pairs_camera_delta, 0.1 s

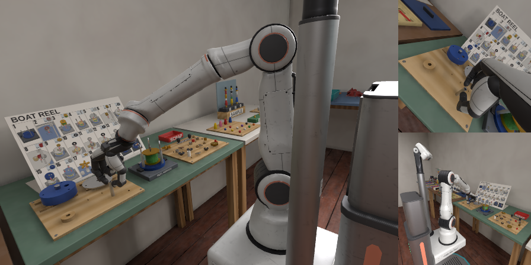R -313 187 767, 2 94 33, -90 -13 42, 9, tips 24 44 155, 25 88 157, 9 62 105, -14 57 94, -31 56 84. Base. Camera 426, -8 -95 -30

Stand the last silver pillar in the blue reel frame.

position x=+0 y=+0 z=+0 rotation rx=+0.0 ry=+0.0 rz=+0.1 grip=+1 thumb thumb_x=+0 thumb_y=+0 thumb_z=+0 index index_x=+0 index_y=+0 index_z=+0 middle middle_x=+0 middle_y=+0 middle_z=+0 little little_x=+0 little_y=+0 little_z=+0 | base forward=+0 left=+0 turn_left=+0.0
